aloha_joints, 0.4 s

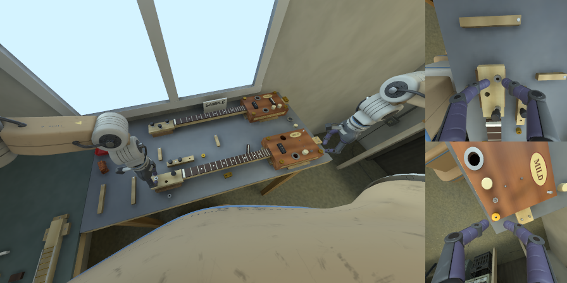R joints 74 84 -95 86 -68 0 118, 267 -589 103, 0 0 -100, 89 -45 0, 25, tips 0 -21 146, 0 21 146. L joints 82 18 -112 100 -67 -13 -7, 329 167 64, 0 1 -100, 100 3 0, 21, tips 0 18 145, 0 -19 147. Torso joints 650. Base. Head -14 57. Camera 83 -20 646, 52 -13 -84, -25 -97 0
[1.423, 0.322, -1.956, 1.753, -1.173, -0.222, -0.129, 0.16, 0.000, 0.018, 0.145, 0.000, -0.019, 0.147, 1.284, 1.459, -1.657, 1.493, -1.192, -0.002, 2.067, 0.20, 0.000, -0.021, 0.146, 0.000, 0.021, 0.146, 0.650, 0.000, 0.000, 0.000, -0.250, 1.000]

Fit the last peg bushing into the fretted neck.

[1.443, 0.293, -1.936, 1.874, -1.227, -0.236, 0.371, 0.21, 0.000, 0.022, 0.145, 0.000, -0.022, 0.146, 1.285, 1.460, -1.657, 1.493, -1.194, -0.002, 2.067, 0.20, 0.000, -0.021, 0.145, 0.000, 0.021, 0.146, 0.650, 0.000, 0.000, 0.000, -0.249, 1.000]
